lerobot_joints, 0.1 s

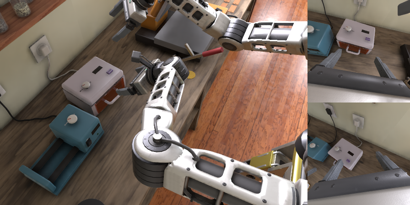R joints 59 18 -20 74 38 -81 160, 678 -198 255, 66 27 -70, 53 -83 18, 100. L joints 87 3 -104 82 -144 68 91, 571 -77 149, 76 -10 -64, -13 -99 0, 100. Torso joints 412. Camera 271 385 770, 25 -54 -81, -91 -40 -2
{"right_j1.pos": 58.9, "right_j2.pos": 18.2, "right_j3.pos": -19.5, "right_j4.pos": 73.6, "right_j5.pos": 37.5, "right_j6.pos": -80.8, "right_j7.pos": 159.6, "right_grip.pos": 90, "left_j1.pos": 86.6, "left_j2.pos": 2.5, "left_j3.pos": -104.0, "left_j4.pos": 82.4, "left_j5.pos": -144.1, "left_j6.pos": 67.7, "left_j7.pos": 90.6, "left_grip.pos": 91, "t1.pos": 411.7}

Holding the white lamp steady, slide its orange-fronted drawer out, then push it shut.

{"done": true}
